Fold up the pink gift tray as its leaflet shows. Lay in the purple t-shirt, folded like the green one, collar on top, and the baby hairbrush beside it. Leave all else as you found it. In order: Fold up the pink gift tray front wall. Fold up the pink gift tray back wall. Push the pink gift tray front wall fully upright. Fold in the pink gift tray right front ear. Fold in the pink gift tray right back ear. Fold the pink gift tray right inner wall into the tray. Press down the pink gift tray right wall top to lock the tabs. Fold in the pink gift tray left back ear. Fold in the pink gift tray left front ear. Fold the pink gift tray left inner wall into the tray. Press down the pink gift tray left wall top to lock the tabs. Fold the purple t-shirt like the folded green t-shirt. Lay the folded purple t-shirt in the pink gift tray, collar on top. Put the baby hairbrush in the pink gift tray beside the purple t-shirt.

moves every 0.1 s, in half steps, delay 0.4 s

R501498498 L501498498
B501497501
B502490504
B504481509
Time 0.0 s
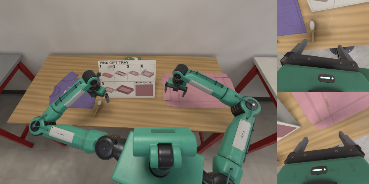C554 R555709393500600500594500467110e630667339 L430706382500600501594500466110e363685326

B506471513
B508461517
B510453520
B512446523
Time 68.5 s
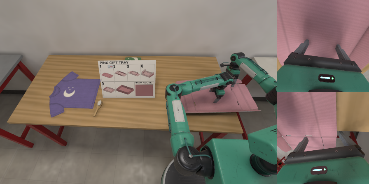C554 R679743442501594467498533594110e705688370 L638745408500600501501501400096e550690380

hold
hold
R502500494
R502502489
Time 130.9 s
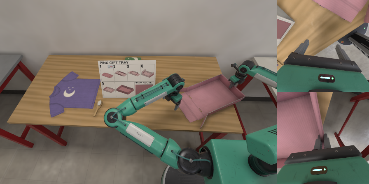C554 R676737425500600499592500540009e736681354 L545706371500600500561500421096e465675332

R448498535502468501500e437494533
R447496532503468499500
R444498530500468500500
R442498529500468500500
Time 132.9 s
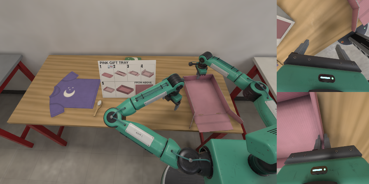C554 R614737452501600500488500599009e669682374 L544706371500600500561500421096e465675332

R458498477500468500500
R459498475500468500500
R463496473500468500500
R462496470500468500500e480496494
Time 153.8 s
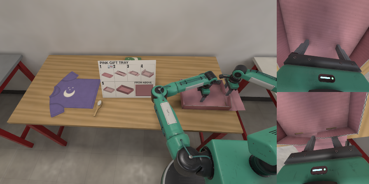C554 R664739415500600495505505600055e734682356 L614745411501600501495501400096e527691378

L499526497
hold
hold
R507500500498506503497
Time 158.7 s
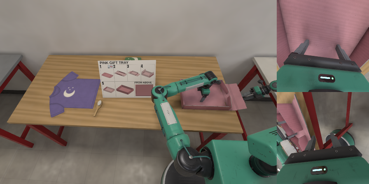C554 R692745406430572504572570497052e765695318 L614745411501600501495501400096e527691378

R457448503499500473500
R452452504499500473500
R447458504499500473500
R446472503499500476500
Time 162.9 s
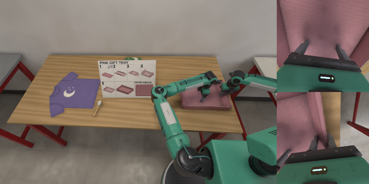C554 R656741407499600500600501495033e733675356 L614745411501600501495501400096e527691378

hold
R503506499500500500493
hold
R506504499
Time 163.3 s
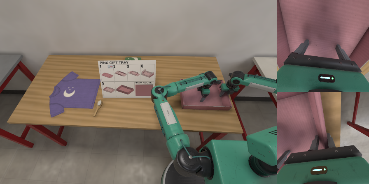C554 R656742407500600500600500495029e733676356 L614745411501600501495501400096e527691378

R506504499
R508502498499500497493
R508502498
R508502498
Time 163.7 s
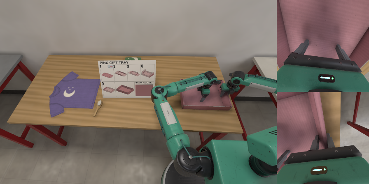C554 R657742407499600500600501495026e734676355 L614745411501600501495501400096e527691378

hold
R507502500499500494493
R508502498499500494504
R508502498499500494504
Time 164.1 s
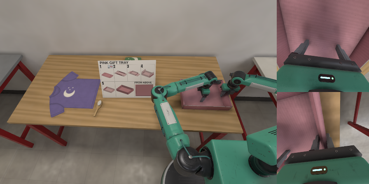C554 R657742407497600501600503495023e735677355 L614745411501600501495501400096e527691378

hold
R510502499499500494504
hold
R510500499499500494504
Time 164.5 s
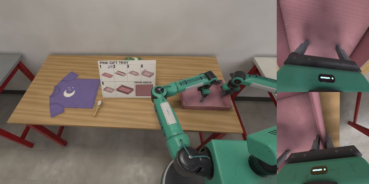C554 R657742407497600501600503495021e735677355 L614745411501600501495501400096e527691378

hold
R510500499499500494504
hold
R508500498499500494504
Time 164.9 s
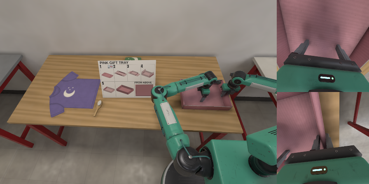C554 R657742407497600501600503495019e735677354 L614745411501600501495501400096e527691378

hold
R506500499498500496504
hold
R506502499499500497504
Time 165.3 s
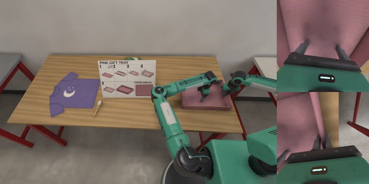C554 R658742407498600500600502495015e735676354 L614745411501600501495501400096e527691378

hold
R503502499499500497504
hold
hold
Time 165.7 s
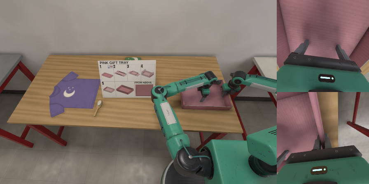C554 R658742407498600500600502495011e735676354 L614745411501600501495501400096e527691378

R500502500499500497504
hold
hold
hold
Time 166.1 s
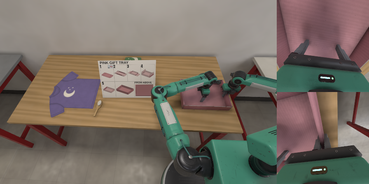C554 R659742407499600500600501495009e735676354 L614745411501600501495501400096e527691378

R498502499500500500510
R497502501500500500506
R497500501
hold
hold
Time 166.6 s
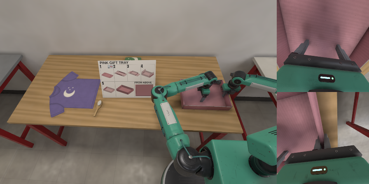C554 R659742407500600500600500495009e735676355 L614745411501600501495501400096e527691378

hold
hold
hold
R500482500
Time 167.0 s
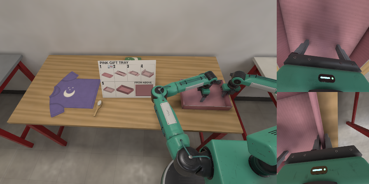C554 R658742407500600500600500495015e735676355 L614745411501600501495501400096e527691378

R500462500e498478499
R500452500e499474497
R500454500e499478497
R500454500e499480497
R499456502
R500472500
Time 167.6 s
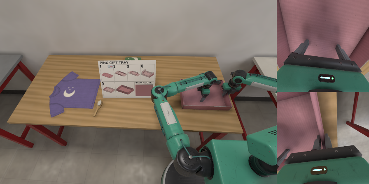C554 R658738407500600500600500495015e735674354 L614745411501600501495501400096e527691378

hold
hold
hold
hold
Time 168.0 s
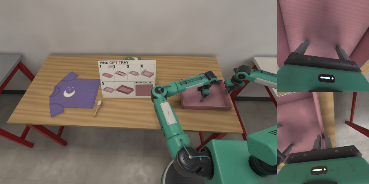C554 R658729407500600500600500495015e735669354 L614745411501600501495501400096e527691378

R500502500500500500497
R499504502
R499506502
R500504500500500500497
R500504500
R500502500500500500497
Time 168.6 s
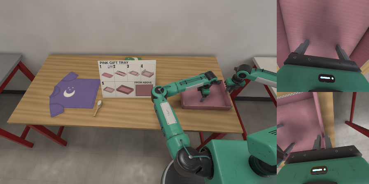C554 R658727407500600500600500495013e735669354 L614745411501600501495501400096e527691378

hold
hold
R500504500
R500508500
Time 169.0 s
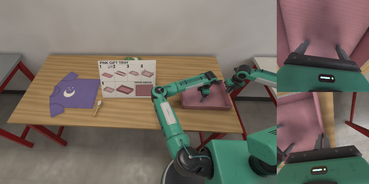C554 R659728407500600500600500495007e735669354 L614745411501600501495501400096e527691378

R498512499
R498516499
R498518499
R500520500
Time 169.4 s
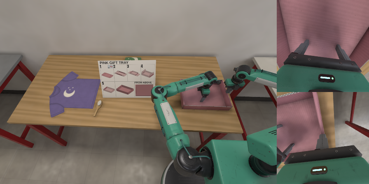C554 R659729407500600500600500495000e735670354 L614745411501600501495501400096e527691378

hold
hold
hold
R500522500
hold
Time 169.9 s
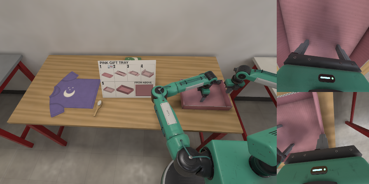C554 R659729407500600501600500495000e735670354 L614745411501600501495501400096e527691378

hold
R500520500
hold
hold
R498524499
R498528499
R498530499
R500532500
R500534500
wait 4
R500536500
hold
hold
R500520500498500499500
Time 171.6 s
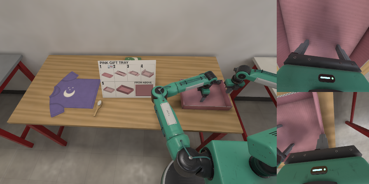C554 R659729407499600500600501495000e735670354 L614745411501600501495501400096e527691378

R500504500
R498494499
R498486499
R498486499
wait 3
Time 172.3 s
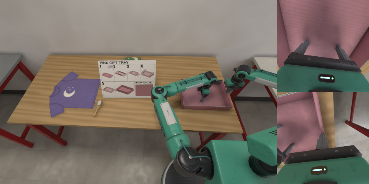C554 R658729407500600499600500495000e735670354 L614745411501600501495501400096e527691378

R492502502
R483506503
R484508502
R493508500
hold
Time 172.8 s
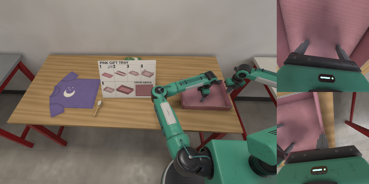C554 R658727407500600500600500495000e735669354 L614745411501600501495501400096e527691378

hold
hold
R500504500
R500510500
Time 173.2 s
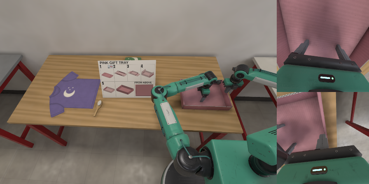C554 R656728407500600500600500495000e733670355 L614745411501600501495501400096e527691378

R500514500
R500516500
R500518500
R500520500
R500522500
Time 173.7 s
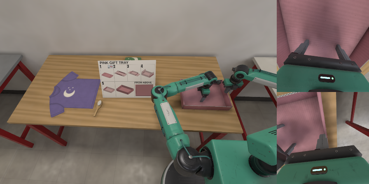C554 R656729407500600500600500495000e733670355 L614745411501600501495501400096e527691378

R503524499
R503524499
R503524499
R503524499
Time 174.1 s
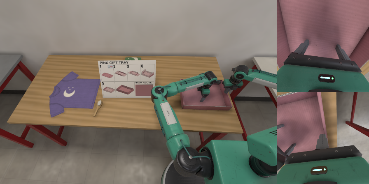C554 R656729407500600500600500495000e733671355 L614745411501600501495501400096e527691378

R503526499
hold
hold
hold
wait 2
